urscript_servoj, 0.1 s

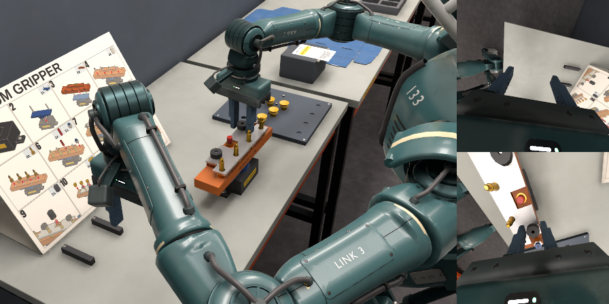R joints 87 23 -81 92 -93 97 167, 468 -58 98, 0 0 -100, 99 -13 0, 30. L joints 89 67 -71 102 92 -108 -56, 435 362 171, 1 1 -100, 100 -2 1, 76. Torso joints 257. Base. Camera 76 758 699, 37 -71 -60, -89 -46 0
servoj([1.5171, 0.3929, -1.4182, 1.6086, -1.6158, 1.7010, 2.9149]) # right
rq_move(185) # right
servoj([1.5545, 1.1691, -1.2313, 1.7762, 1.6130, -1.8889, -0.9811]) # left
rq_move(79) # left
set_torso([0.257])
set_base([0.000, 0.000, 0.0000])

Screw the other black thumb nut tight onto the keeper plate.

servoj([1.5178, 0.3899, -1.4193, 1.6021, -1.6123, 1.7040, 2.8557]) # right
rq_move(168) # right
